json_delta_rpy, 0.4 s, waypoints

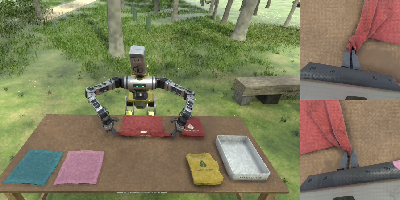R 539 -182 789, 0 36 -93, 100 0 0, 7. L 544 274 788, 0 -37 -93, -100 0 0, 3. Base. Camera 1615 49 1803, -84 3 -54, 2 100 2

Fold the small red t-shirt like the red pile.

{"right": {"position": {"x": 24.2, "y": 0.7, "z": -21.1}, "rotation": {"roll": -1.2, "pitch": -0.2, "yaw": 0.0}, "grip": 0.07}, "left": {"position": {"x": 23.6, "y": 0.0, "z": -21.2}, "rotation": {"roll": 1.7, "pitch": -0.2, "yaw": 0.3}, "grip": 0.00}, "base": {"forward": -0.1, "left": 0.0, "turn_left": 0.0}}
